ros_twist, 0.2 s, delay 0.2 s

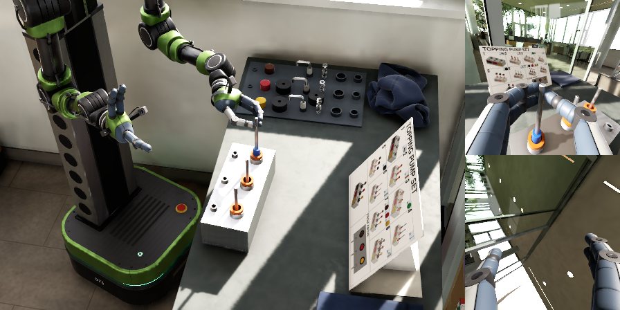R 491 -375 508, 68 -24 69, -65 24 72, 126, tips 0 -75 146, 12 74 147, -12 74 147. L 589 2 249, 96 -24 -14, -24 -97 2, 4, tips 0 9 145, 12 -12 146, -12 -12 146. Base. Camera 1338 -1191 1551, -40 58 -71, 84 55 -3

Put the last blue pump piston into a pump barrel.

right_twist: {linear: {x: 0.000, y: 0.000, z: 0.000}, angular: {x: 0.00, y: 0.00, z: 0.00}}
right_gripper: {position: 0.126}
right_thumb: {thumb_x: 0.000, thumb_y: 0.000, thumb_z: 0.000}
right_index: {index_x: 0.000, index_y: 0.000, index_z: 0.000}
right_middle: {middle_x: 0.000, middle_y: 0.000, middle_z: 0.000}
left_twist: {linear: {x: 0.001, y: -0.003, z: -0.074}, angular: {x: 0.00, y: 0.00, z: 0.00}}
left_gripper: {position: 0.000}
left_thumb: {thumb_x: 0.000, thumb_y: -0.030, thumb_z: -0.021}
left_index: {index_x: 0.000, index_y: 0.027, index_z: -0.012}
left_middle: {middle_x: 0.000, middle_y: 0.032, middle_z: -0.020}
cmd_vel: {linear: {x: 0.000, y: 0.000}, angular: {z: 0.00}}
